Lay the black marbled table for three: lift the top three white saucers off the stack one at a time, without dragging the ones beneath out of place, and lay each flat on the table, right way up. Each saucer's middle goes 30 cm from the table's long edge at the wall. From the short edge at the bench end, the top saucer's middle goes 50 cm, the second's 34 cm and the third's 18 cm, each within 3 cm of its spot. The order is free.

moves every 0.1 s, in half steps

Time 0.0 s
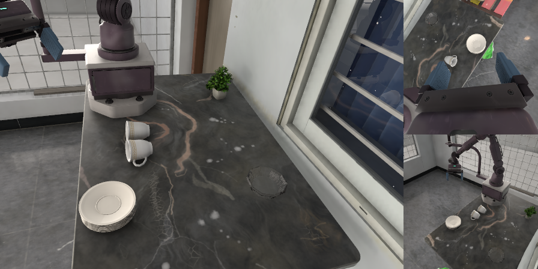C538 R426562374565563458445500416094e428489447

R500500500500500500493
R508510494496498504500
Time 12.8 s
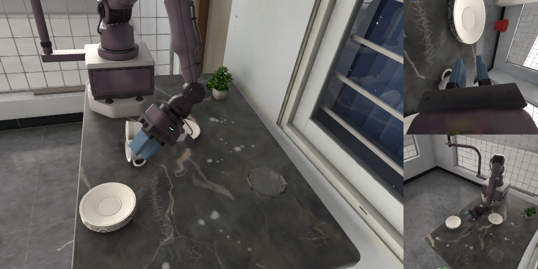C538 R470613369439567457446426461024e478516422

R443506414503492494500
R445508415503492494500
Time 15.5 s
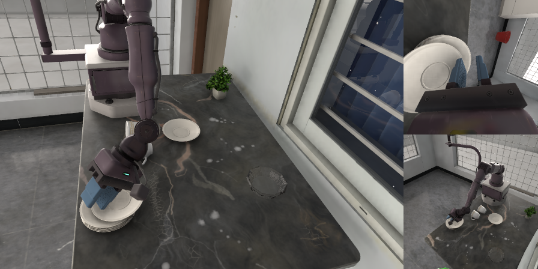C538 R455623343445570454446429455024e469528408

R555480544493500510500
R564488552491500510500
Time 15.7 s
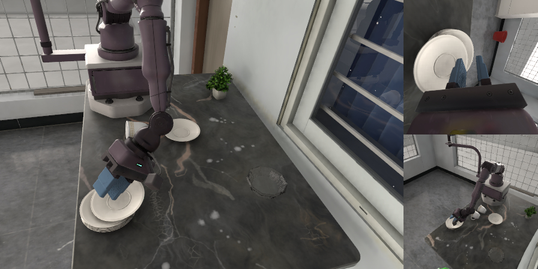C538 R459621347443568453448427457024e474526412

R568492556491500510500
R565494553492500512500
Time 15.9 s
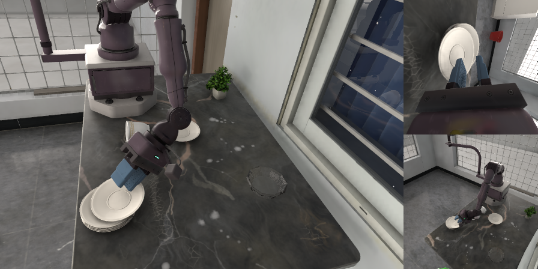C538 R468619355440563450452422460024e479526416

R553508545493500510500
R541520535495500506500
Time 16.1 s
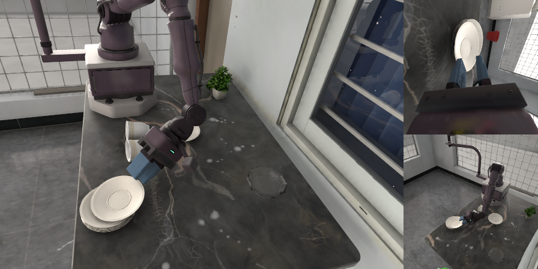C538 R474620360438559448455419462024e484527419

R524526519
R509528508
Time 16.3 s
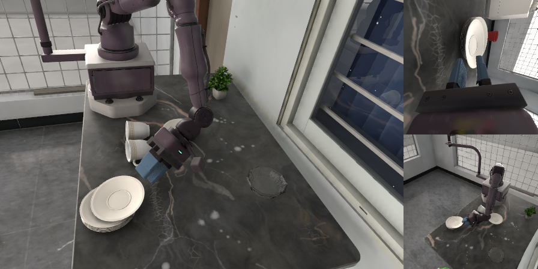C538 R477623362437558447456418463024e486530419

R501518501
R500506500500500500500
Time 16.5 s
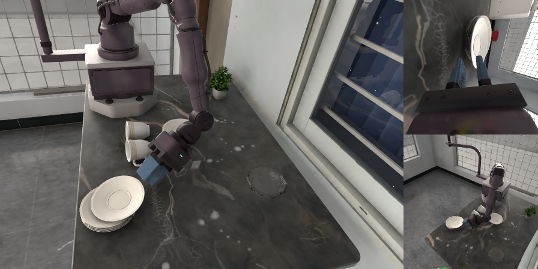C538 R478625363437558448456418463024e487532419

hold
hold
R490506491
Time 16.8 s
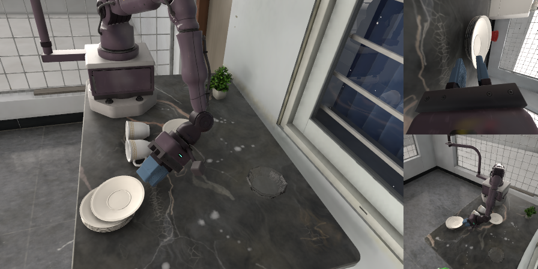C538 R477625363437558448456418463024e487532419

R478512480500500500497
R473516479
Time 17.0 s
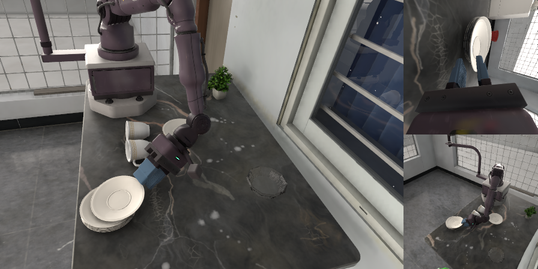C538 R476626361437558448456418463024e486533418

R478514483500500500493
R487504488
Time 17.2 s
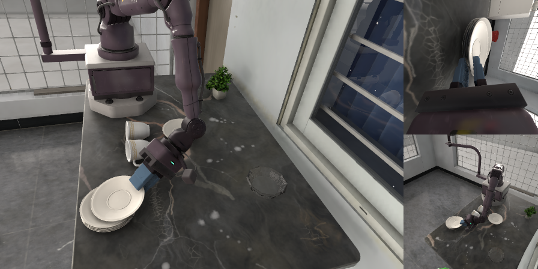C538 R473628358437557448456418463014e486534416

R496496496
hold
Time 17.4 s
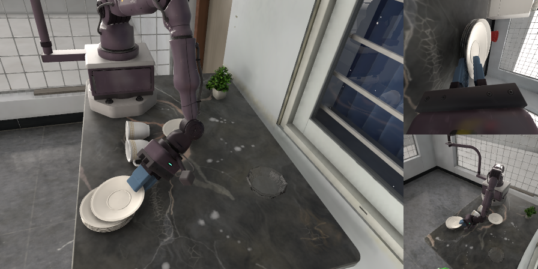C538 R472628358437557448456418463014e485534416

hold
R500500500500500500486
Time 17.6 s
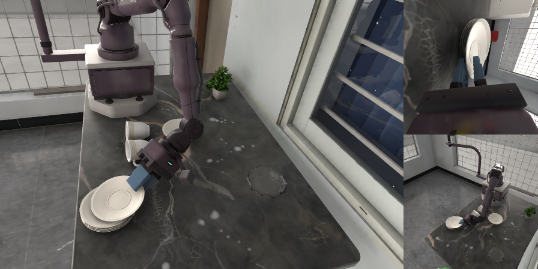C538 R472627358437557448456418463014e485534416

hold
R500498500
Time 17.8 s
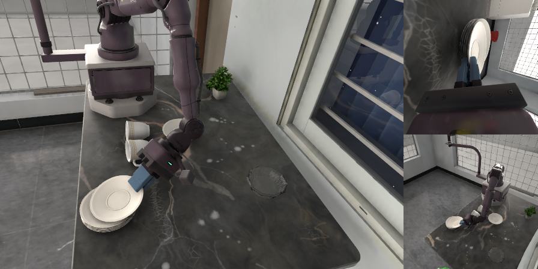C538 R472627358437557448456418463003e485534416

R500488500
R500476500
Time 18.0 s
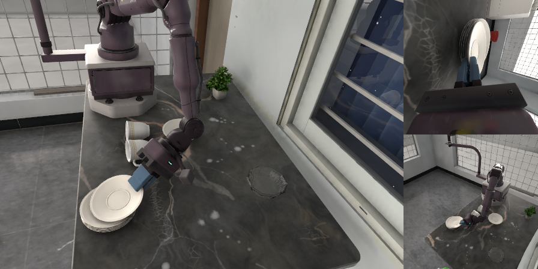C538 R472627358437558448456418463003e485533416

R500468500
R500466500
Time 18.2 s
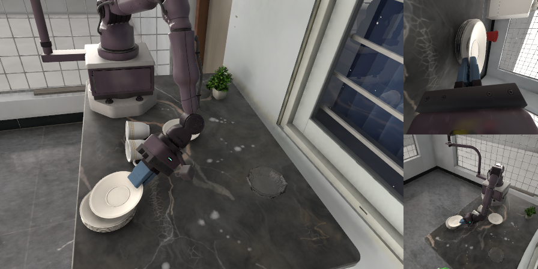C538 R472623358437558448456418463003e484530417

R500478500
hold
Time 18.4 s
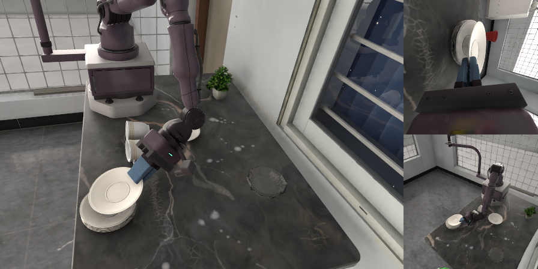C538 R472620358437558448455418463003e483528418

R500500500
hold
R503498503
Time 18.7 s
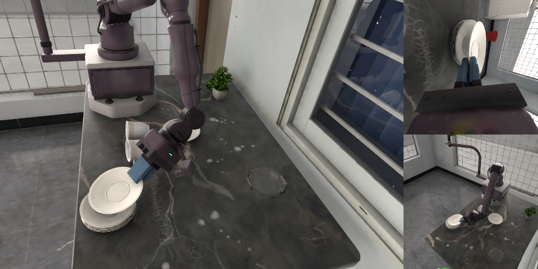C538 R472620358437558448456418463003e483528418

R514486515500496500500
R528474528500490500500
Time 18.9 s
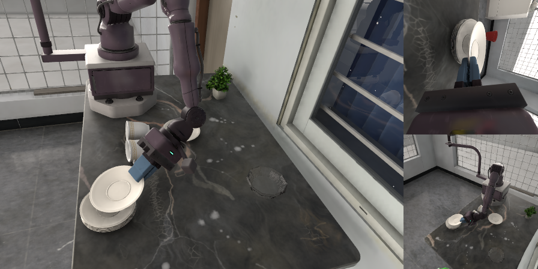C538 R473619359438558447456418463003e484527419

R549474547499484501500
R564480563499480501500
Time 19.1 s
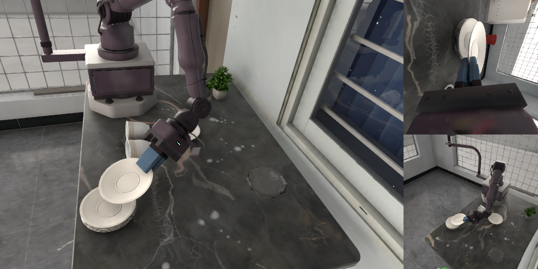C538 R476617362440558444458418461003e485523423

R570488571500476500500
R572496573500476500500e531484552
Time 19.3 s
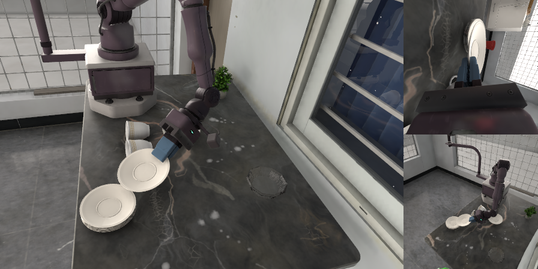C538 R486615372447557438462418457003e488520428

R573504574500478500500
R573512574501478501500
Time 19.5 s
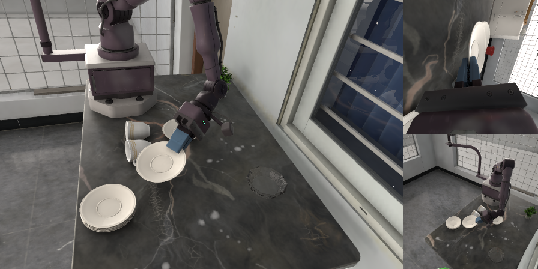C538 R492615378451557434465418454003e492520434

R569526570500478500500
R561544563500478500500
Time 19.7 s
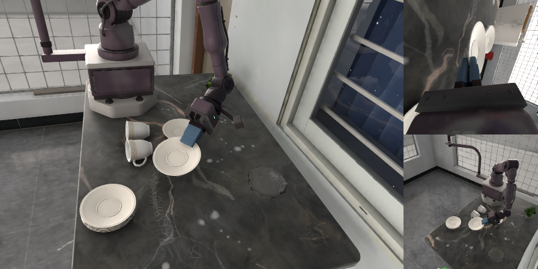C538 R502618388458557430471418451003e496521438

R548556549500484500500
R536560535500488500500
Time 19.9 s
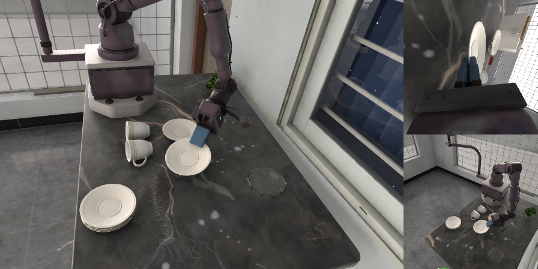C538 R508624394463557427474418449003e500526440

R518548519
R507532507500498500512
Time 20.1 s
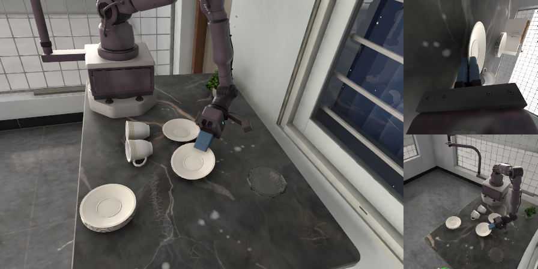C538 R510629397465557426476418448003e503531441

R500516500
hold
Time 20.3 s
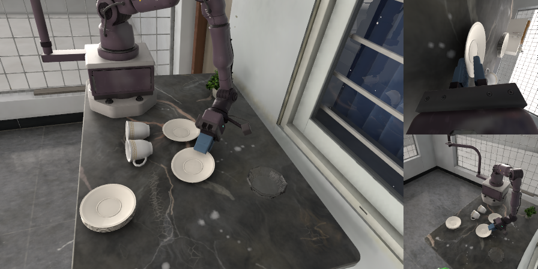C538 R510631397465557426476418448015e504533441

hold
R500500500
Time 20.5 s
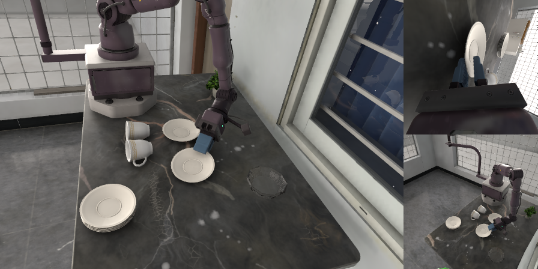C538 R510631397465557426476418448015e504533441

hold
hold
R502506504
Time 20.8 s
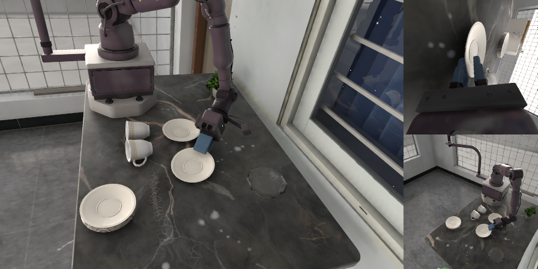C538 R510632397465557426476418448015e504533441

R505512510
R508510515
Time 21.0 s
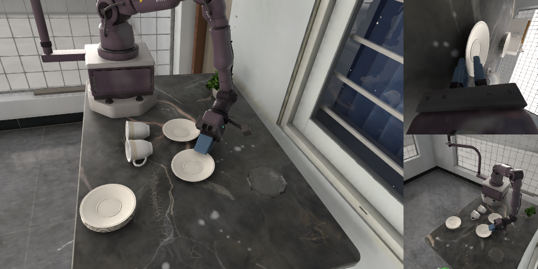C538 R511633398465557426476418448015e504534442

R509504519
R510500522
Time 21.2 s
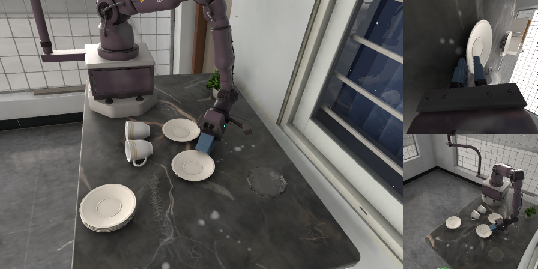C538 R512633400465557426476418448015e505535443

R511492524
R508472518500498500500
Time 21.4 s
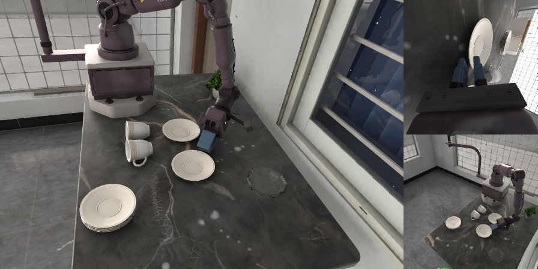C538 R513632403465557426476418448015e505534444

R502454507501494499505
R485446484503484500500
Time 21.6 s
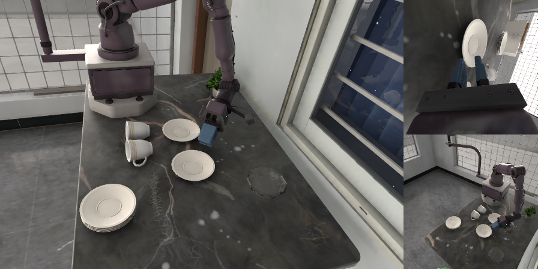C538 R513628403467558425476418447019e503529445

R471444460503474500503
R462452447504470498500
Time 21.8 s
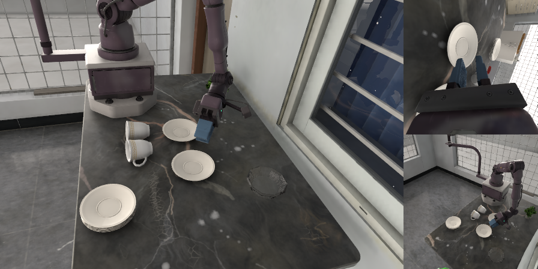C538 R509620398477559423483419443022e499522444

R457464443504468498500
R457474443504466498500
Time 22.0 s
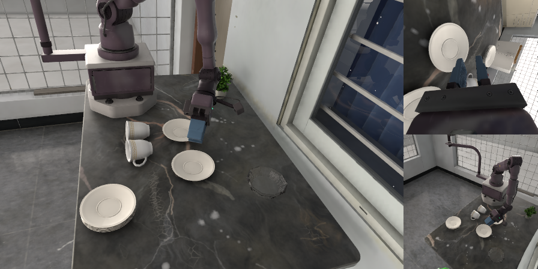C538 R504617391487560421490420440022e494516443

R459482444504466498500
R457490443504466501500
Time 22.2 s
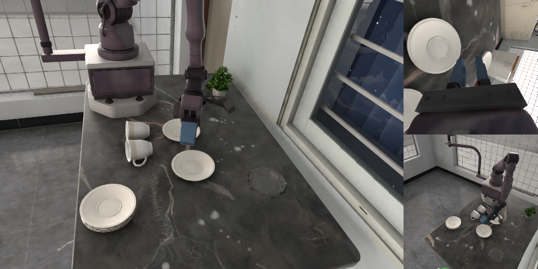C538 R500615385498562421498421438022e490513440

R459494441504466501500
R460496443504466501500
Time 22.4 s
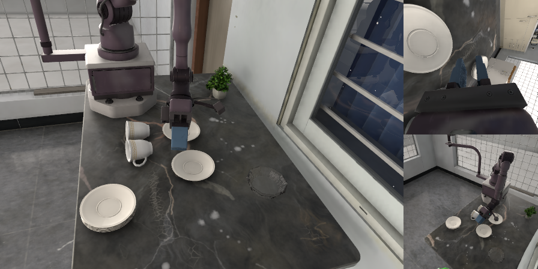C538 R495615378507563423506423437022e485511435

R459496444504466501500
R459498444504464501500
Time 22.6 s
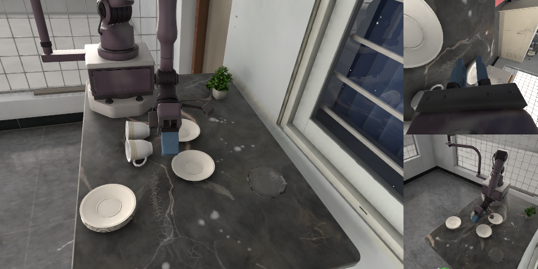C538 R491614374514564425512423437022e478510429

R460502443504464501500
R462502444504464501500
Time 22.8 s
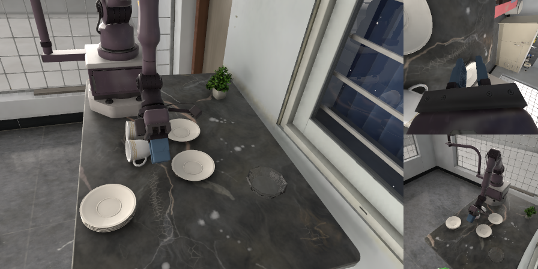C538 R485614366526566430523425438022e470510422

R460502445504464501500
R459502444504466501500
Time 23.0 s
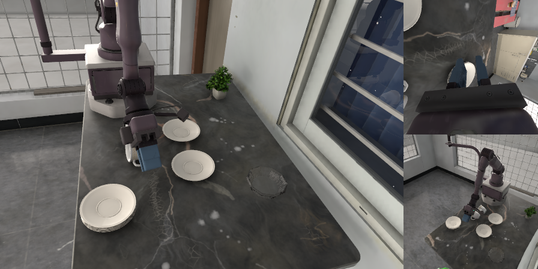C538 R482615361533567433530426440022e461511417

R459504444504466501500e414516461
R459508444503466503500
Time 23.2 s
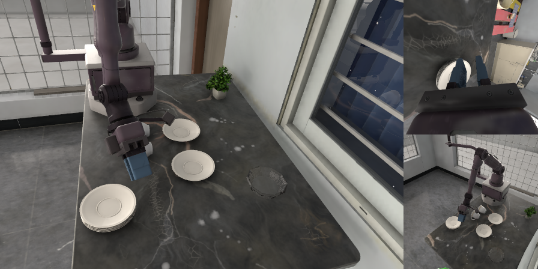C538 R476615353542569441539427444022e451512412

R460510445503466503500
R467514444503468503500e421540469
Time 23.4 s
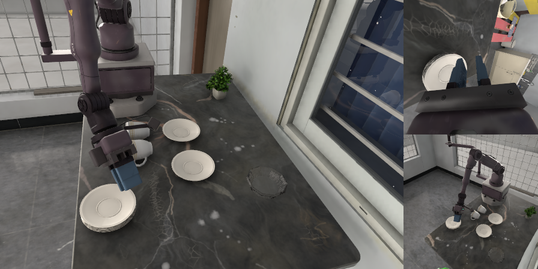C538 R473616349547569446545428447022e441516409

R473520443500470503500e462546471
R493524454500478503500
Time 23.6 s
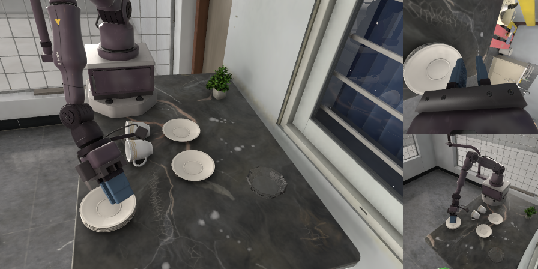C538 R470619341553570453553429453022e436521405

R514526467
R516524482
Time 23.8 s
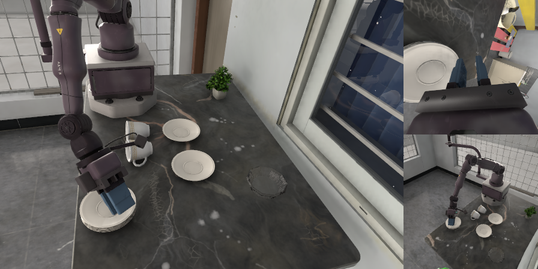C538 R472622337554571454554429454022e437525403

R507520495
R503512500
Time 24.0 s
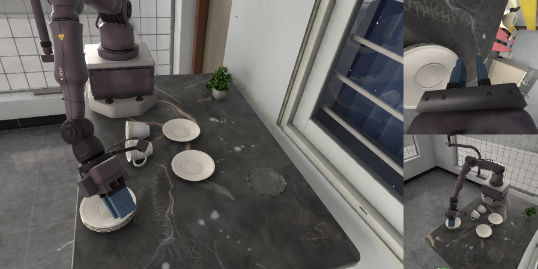C538 R472624337554571454554429454022e437528402

R500504500
hold
hold
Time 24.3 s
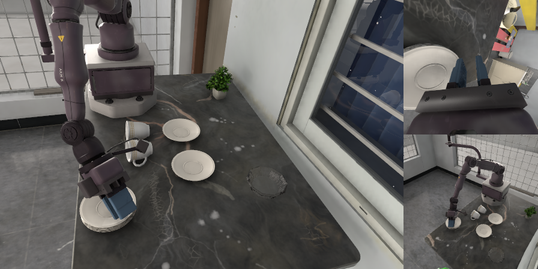C538 R472624337554571454554429454022e437528402

R500510500
R500520500
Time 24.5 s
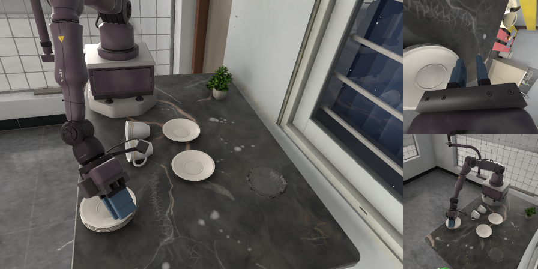C538 R472624337554571454554429454022e437529401

R501520501
R499514501
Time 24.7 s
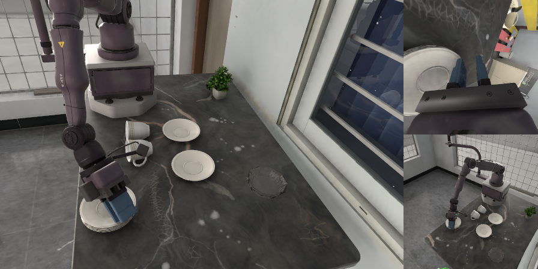C538 R472627337554571454554429454022e437530401

R496510504
R490506508
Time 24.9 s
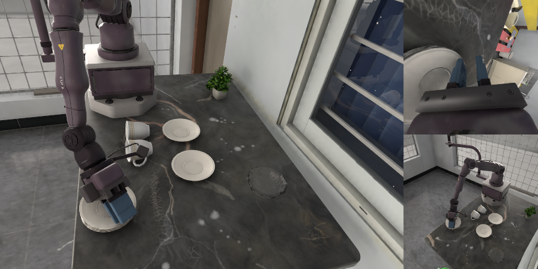C538 R472628338554570454554429455022e437531400

R486504512501500501503
R482504514500500500503
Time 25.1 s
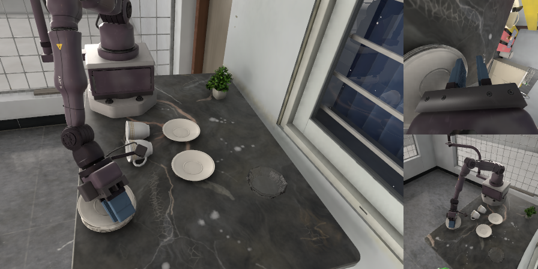C538 R470628339554571454554429454025e436531401

R482504514
R485502514
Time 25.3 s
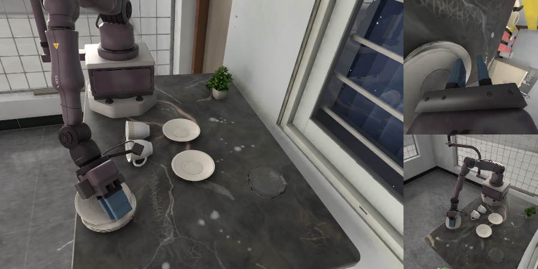C538 R469629340554570454554429454025e435530401

R489486509
R490472508
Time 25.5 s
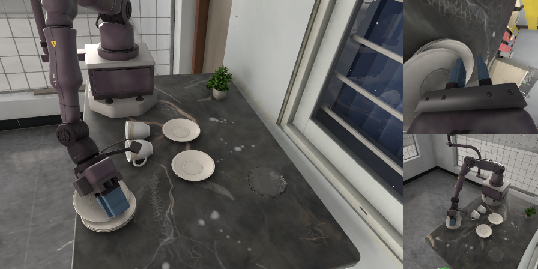C538 R467628342554571454554429454025e434529401

R478466518498500496500
R462470533495498493500
